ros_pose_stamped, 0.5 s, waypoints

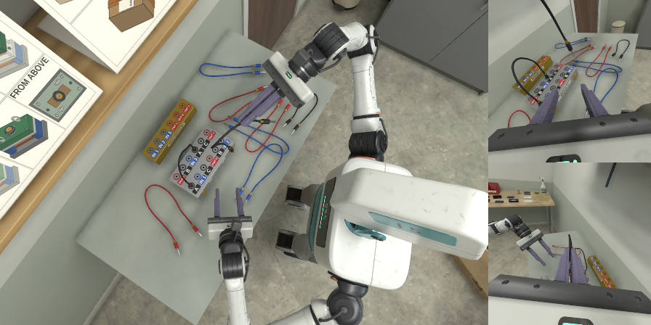R 431 -162 461, 58 64 -50, 74 -67 0, 4. L 451 5 210, 28 -75 -60, -96 -28 -10, 56. Base. Camera 372 87 1085, 6 -22 -97, -97 -23 0
right_pose: {position: {x: 0.4315, y: -0.1622, z: 0.4612}, orientation: {x: -0.794, y: -0.349, z: -0.456, w: 0.202}}
right_gripper: {position: 0.0041}
left_pose: {position: {x: 0.4514, y: 0.0054, z: 0.2099}, orientation: {x: 0.700, y: -0.556, z: 0.384, w: 0.231}}
left_gripper: {position: 0.0560}
base: {forward: 0.0000, left: 0.0000, turn_left: 0.000}

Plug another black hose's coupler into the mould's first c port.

right_pose: {position: {x: 0.4314, y: -0.1622, z: 0.4614}, orientation: {x: -0.793, y: -0.349, z: -0.456, w: 0.202}}
right_gripper: {position: 0.0000}
